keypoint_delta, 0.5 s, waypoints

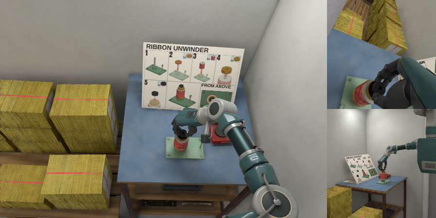R 109 864 476, 1 100 0, -92 0 38, 19, tips 16 30 123, 25 64 126, 5 64 125, -10 41 57, -22 42 52. Base. Camera 1821, 3 83 56, 100 -4 0

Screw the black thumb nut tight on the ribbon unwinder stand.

R502500501473500494525499509t502532486i496480492m500483492r499501499l500500500 B500500500
